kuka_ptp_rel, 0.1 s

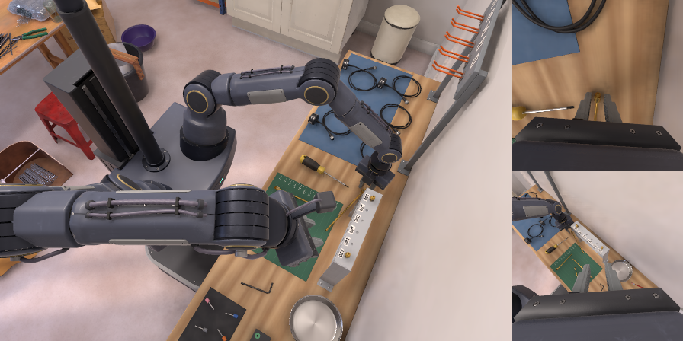R joints 9 16 37 81 -15 63 -22, 515 -91 467, 38 41 -83, 74 -68 0, 27. L joints 6 65 -20 61 5 51 57, 604 315 24, 1 -9 -100, 96 -27 4, 23. Torso joints 575. Base. Camera 523 -299 1036, -25 42 -87, 87 49 -1

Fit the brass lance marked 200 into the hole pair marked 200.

L: PTP_REL {A1 0.12, A2 0.38, A3 0.03, A4 -0.25, A5 0.04, A6 -0.14, A7 -0.01}
